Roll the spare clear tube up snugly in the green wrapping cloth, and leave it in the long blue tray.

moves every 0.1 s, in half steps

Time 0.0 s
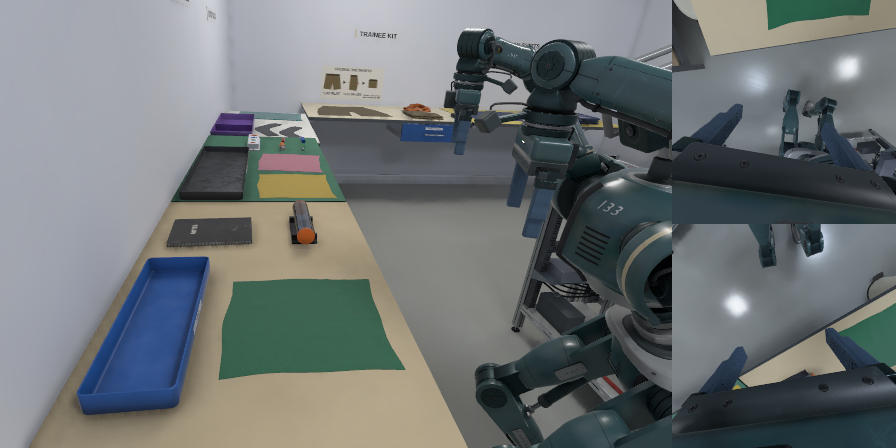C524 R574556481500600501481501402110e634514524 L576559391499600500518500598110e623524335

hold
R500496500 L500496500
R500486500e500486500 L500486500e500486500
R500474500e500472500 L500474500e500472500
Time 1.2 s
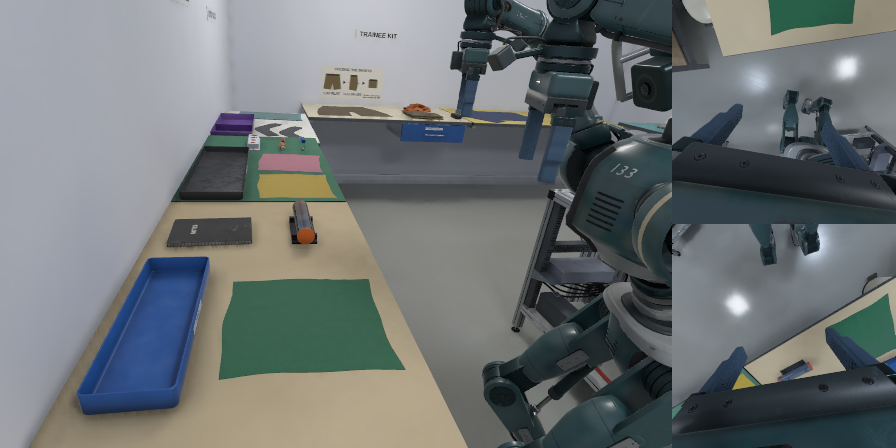C524 R574535481500600501481501402110e634496524 L576538391499600500518500598110e623505336

R500458500e500458500 L500460500e500458500
R500460500e500458502 L500460500e500458498
R500458500e500458500 L500456500e500458500
R500458500e500458500 L500458500e500458500
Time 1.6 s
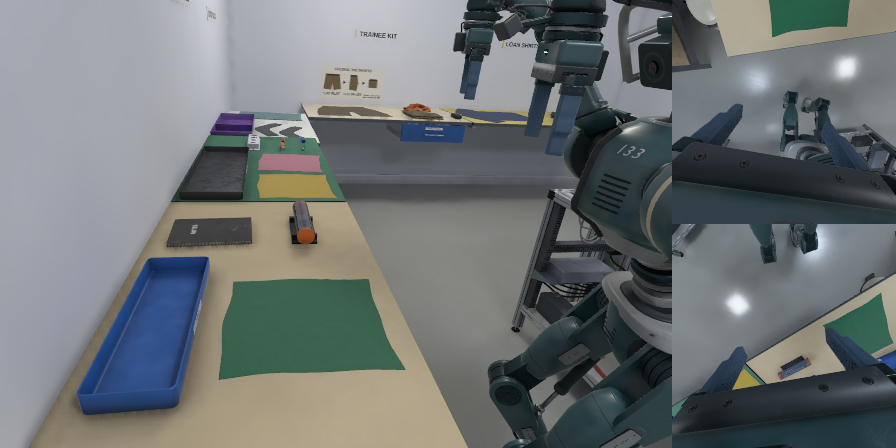C524 R574526481500600501481501402110e634487524 L576529391499600500518500598110e623496336

R500458500e500458500 L500460500e500458500
R500462500e500458502 L500462500e500460498
R500470500e500460504 L500470500e498462496
R500482500e500470504 L500482500e498474496
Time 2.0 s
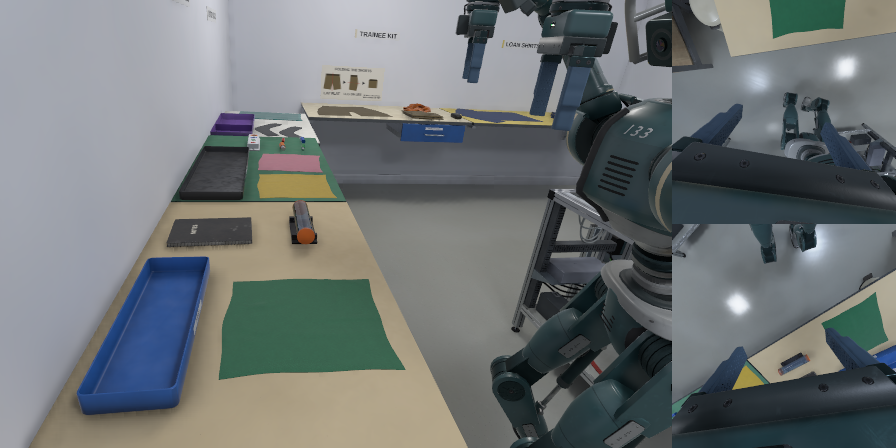C524 R574518481500600501481501402110e634478524 L576522391499600500518500598110e623487335

hold
hold
hold
hold
hold
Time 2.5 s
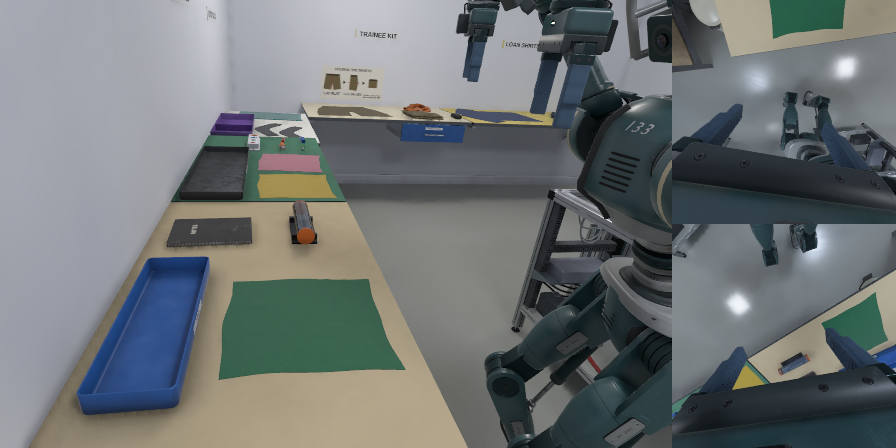C524 R574518481500600501481501402110e634477524 L576522391499600500518500598110e623486335

B505500503
B515501509
B528502517
B539503524
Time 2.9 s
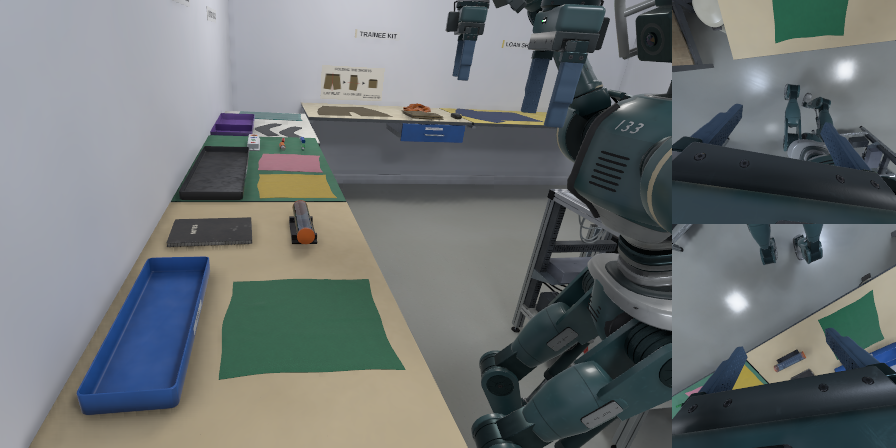C524 R565518479499600501484501401110e626477524 L571522389499600500515500599110e620486334

B549504529
B557505534
B562506537
B565507540
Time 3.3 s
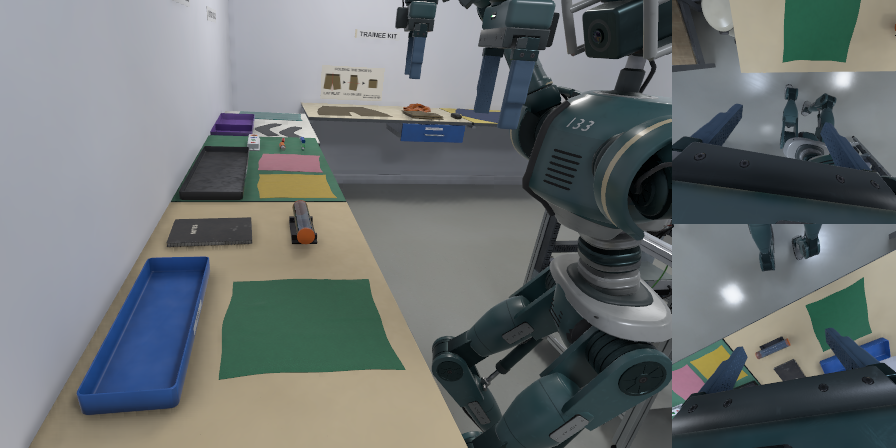C524 R537518470500600501494501400110e595477521 L551522381499600500505500600110e607486332

B567507541
B566506541
B563506538
B557505535
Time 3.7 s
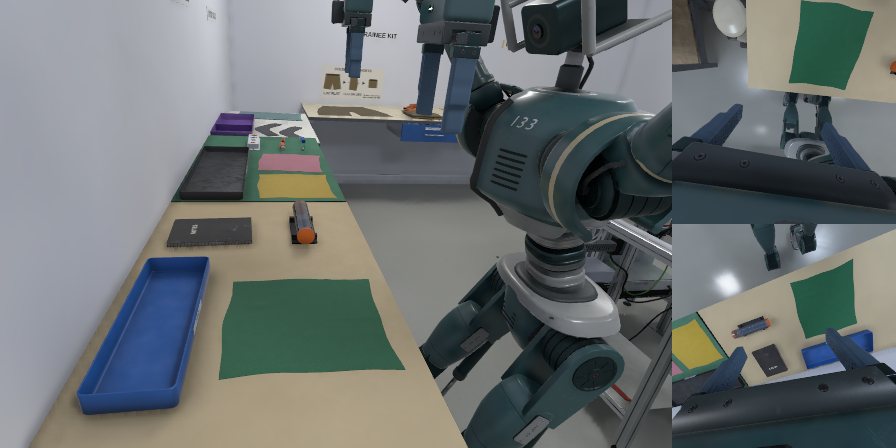C524 R506518456500600501506501400110e558477514 L531522370500600500493500600110e592486327

B550504530
B541503525
B530503518
B518502511
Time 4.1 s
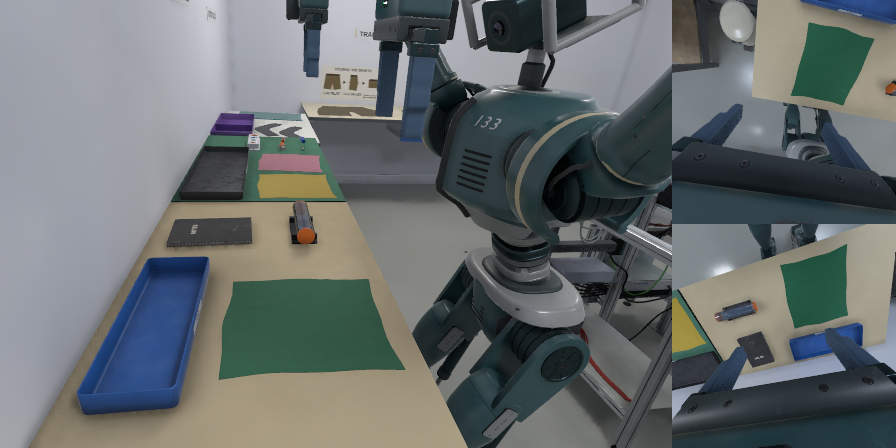C524 R489518446500600501513501401110e535477507 L520522362500600500487500599110e583486324

hold
hold
hold
hold
